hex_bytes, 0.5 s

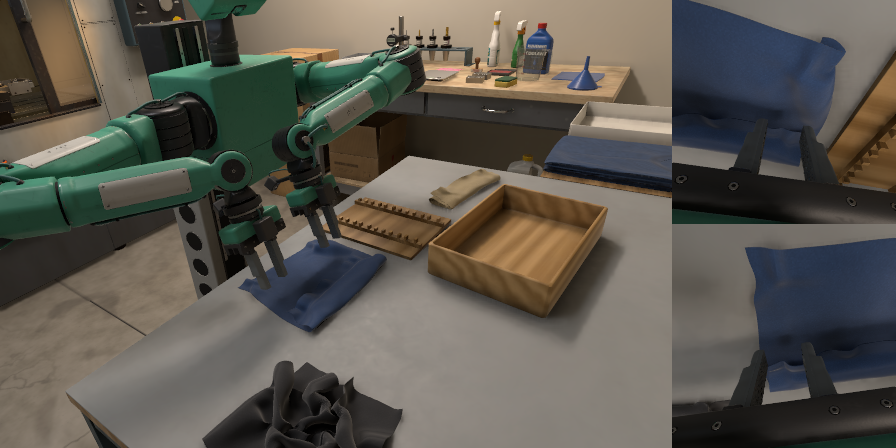R -146 463 663, 27 94 -20, 57 1 82, 36. L -42 463 796, 28 94 -21, 58 1 82, 34. Base. Camera 514, -3 48 88, 100 6 0

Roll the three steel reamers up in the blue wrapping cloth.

A1F8087427FEB587F3A3C9CA86974E7F0B607FEA7C800800800
